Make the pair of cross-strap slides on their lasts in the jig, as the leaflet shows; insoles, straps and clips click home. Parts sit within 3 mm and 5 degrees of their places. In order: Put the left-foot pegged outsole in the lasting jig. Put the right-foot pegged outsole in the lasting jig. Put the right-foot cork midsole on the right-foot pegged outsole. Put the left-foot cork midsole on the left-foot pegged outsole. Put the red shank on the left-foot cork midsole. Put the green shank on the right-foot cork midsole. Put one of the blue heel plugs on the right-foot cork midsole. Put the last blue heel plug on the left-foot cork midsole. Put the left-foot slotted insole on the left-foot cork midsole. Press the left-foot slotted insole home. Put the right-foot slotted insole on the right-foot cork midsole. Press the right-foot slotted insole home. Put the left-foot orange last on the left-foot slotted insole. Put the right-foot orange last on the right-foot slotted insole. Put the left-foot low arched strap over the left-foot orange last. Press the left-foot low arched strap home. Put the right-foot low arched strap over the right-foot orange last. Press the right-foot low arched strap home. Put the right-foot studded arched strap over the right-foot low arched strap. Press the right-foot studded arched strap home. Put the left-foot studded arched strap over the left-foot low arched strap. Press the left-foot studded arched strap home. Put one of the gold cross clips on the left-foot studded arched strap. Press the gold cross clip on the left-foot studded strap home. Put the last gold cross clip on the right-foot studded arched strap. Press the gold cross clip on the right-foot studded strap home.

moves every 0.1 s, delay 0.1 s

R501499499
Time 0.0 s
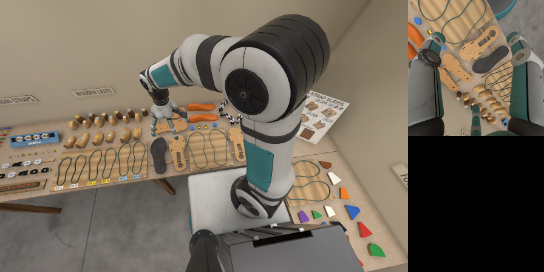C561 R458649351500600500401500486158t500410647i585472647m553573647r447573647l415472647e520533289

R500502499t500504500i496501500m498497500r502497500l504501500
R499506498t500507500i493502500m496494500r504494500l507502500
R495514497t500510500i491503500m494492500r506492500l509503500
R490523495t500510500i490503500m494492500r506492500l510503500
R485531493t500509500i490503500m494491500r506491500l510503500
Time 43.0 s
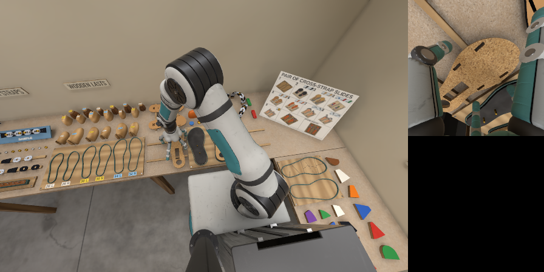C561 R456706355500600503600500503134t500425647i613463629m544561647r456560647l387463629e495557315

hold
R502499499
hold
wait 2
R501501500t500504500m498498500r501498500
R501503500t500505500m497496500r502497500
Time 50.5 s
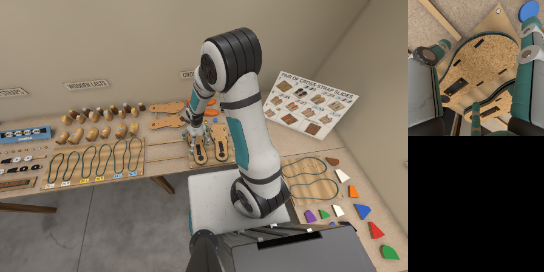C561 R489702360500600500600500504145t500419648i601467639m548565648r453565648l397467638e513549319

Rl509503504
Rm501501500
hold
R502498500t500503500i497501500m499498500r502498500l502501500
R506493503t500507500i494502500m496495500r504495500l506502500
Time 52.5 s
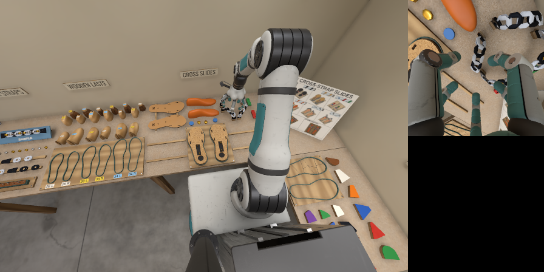C561 R548683410499600500600501504078t500446647i543486647m526535647r475535647l458487647e544555332

R547502538501499499500t500511500i495501500m498497500r502497500l504501500
R546506538500496499500t500511500
R543515536500488500500t500505499i491503498m495493498r505493498l509503498
R539524533501480500500t500517494i474509489m484478489r516478489l526509489
R531532526501476500500t500502500i501500500m501500500r500501500l499500500
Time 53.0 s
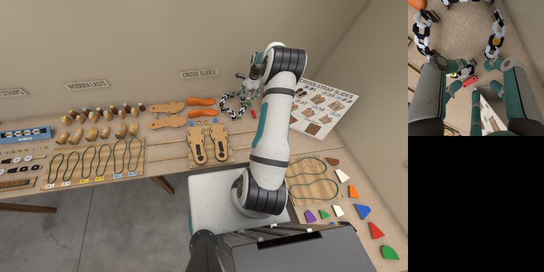C561 R573687430499600499599501513059t500461647i534489647m521530647r479529646l466489647e556574344

R522536518501477499500m504506502r496506502
R511535510501485499500t500494503
R503530504501493500500
R500521500r498502501
R500512499
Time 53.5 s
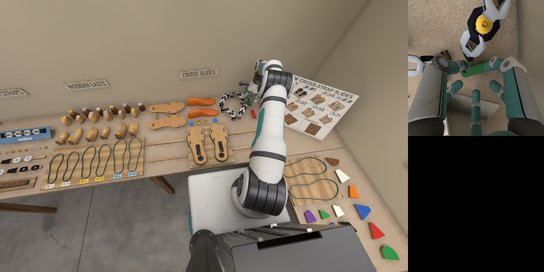C561 R584706439499600499590501544056t500463647i534489646m521529646r479529646l466489646e562597351

R500504499
hold
hold
R498502496
R496503494i501500501
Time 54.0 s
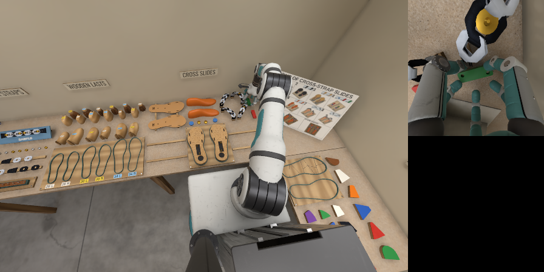C561 R584709440499600500590501544057t500463647i534489646m521530646r478530647l465489647e562599352

R496505494500501499500
R497506495
R498504497
R499501498
R499500498
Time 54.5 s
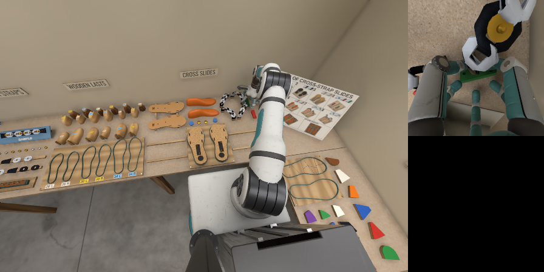C561 R583711438500600500590500543057t500463647i536489647m521530646r478530647l465489647e561597352

hold
hold
hold
hold
hold
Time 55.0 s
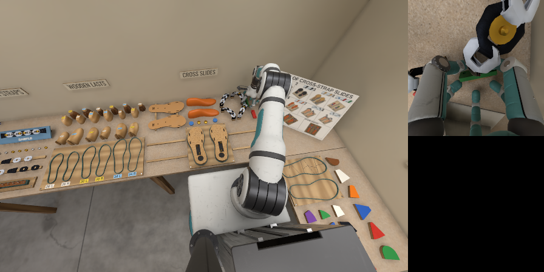C561 R583711438500600500590500543057t500463647i536489647m521530646r478530647l465489647e561597352

R499499499
hold
hold
hold
Rt500504500i496501500m499498500r502497500l503501500
Rt500505500i494502500m498496500r503496500l505501500
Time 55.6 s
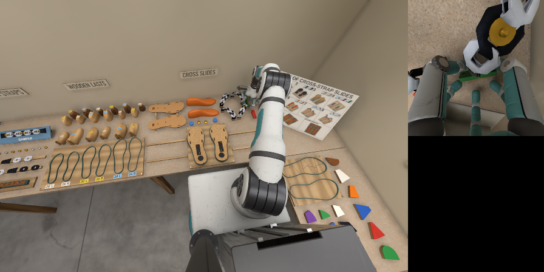C561 R582711438500600500590500543057t500463647i535489647m521530646r478530647l465489647e561597352

Rt500505500r503496500
Rt500505500i494502499m497496500r503496500l505502500
Rt500505500i499500499m497497500r503496500l500501500
Rt500505500m497497500r503496500l499500500
Rt500505500m497496501r503496500
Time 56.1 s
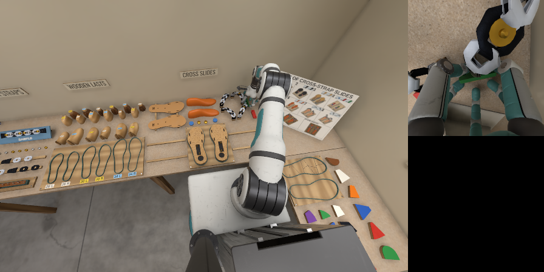C561 R582711438500600500590500543043t500471647i531489647m518525646r483524647l469491647e561597352

Rt500505500m498496500r503496500
Rt500505500m497496500r503496500
Rt500505500i500501500m497495500r503496500
Rt500505500m497496500r503496500
Rt500505500m497496500r503495500
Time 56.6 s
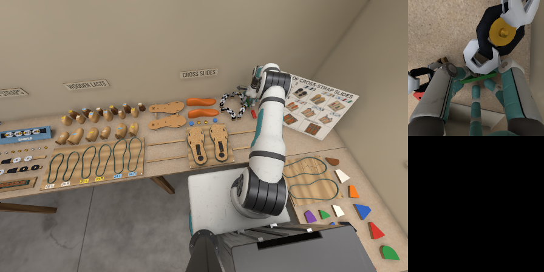C561 R582711438500600500590500543029t500479647i531489647m514519647r487518647l468490647e561597352

Rt500500499m496495500r503495500
Rt500499499r503495500
Rm496495499r504495499
Rm496494499r504495500
Rm497494499r504495500
